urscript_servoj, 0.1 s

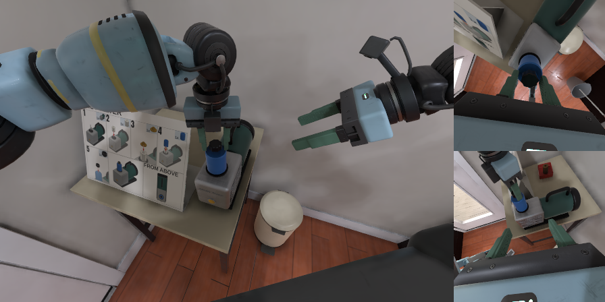R joints 138 82 -90 136 -74 53 2, 420 -222 1091, 44 61 -66, 81 -59 -1, 76. L joints 130 3 -90 79 -78 93 67, 496 -50 1015, 1 0 -100, -16 -99 0, 43. Torso joints 398. Base. Head -12 46. Camera 196 -17 1303, 68 -14 -72, -21 -98 0
servoj([2.4085, 1.4362, -1.5717, 2.3681, -1.2918, 0.9310, 0.0319]) # right
rq_move(79) # right
servoj([2.2684, 0.0524, -1.5752, 1.3717, -1.3644, 1.6212, 1.1628]) # left
rq_move(155) # left
set_torso([0.398])
set_base([0.000, 0.000, 0.0000])
set_head([-0.2092, 0.8028])

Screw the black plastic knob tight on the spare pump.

servoj([2.2860, 0.0494, -1.5999, 1.3663, -1.3409, 1.6052, 1.6402]) # left
set_base([0.000, 0.000, 0.0001])
set_head([-0.2104, 0.8009])
